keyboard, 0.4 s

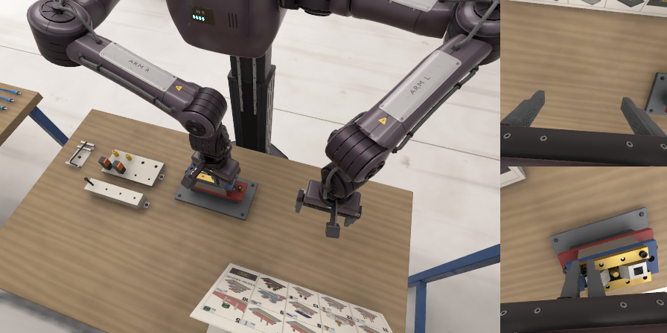R -100 706 353, 0 100 0, -87 0 50, 9. L 160 685 249, 0 100 0, -95 0 31, 110. Base. Camera 857, -2 87 49, 100 3 0

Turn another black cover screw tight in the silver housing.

R> r1 w1 e3 z15
